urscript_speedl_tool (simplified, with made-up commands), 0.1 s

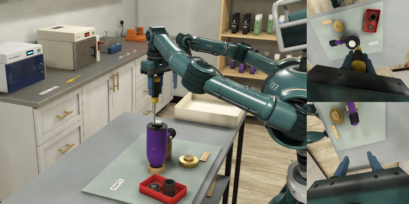R 138 511 1662, 0 100 0, -93 0 37, 55. L 14 445 1384, -1 100 0, -72 0 -69, 29. Base. Camera 1622, 1 33 94, 100 -2 0

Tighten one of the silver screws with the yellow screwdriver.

right: speedl(in_tool([0.000, 0.000, 0.000, 0.00, 0.00, 0.00]), a=5)
right: rq_move(127)
left: speedl(in_tool([-0.003, 0.004, -0.050, 0.00, 0.05, -0.21]), a=5)
left: rq_move(253)
set_base([0.000, 0.000, 0.00])
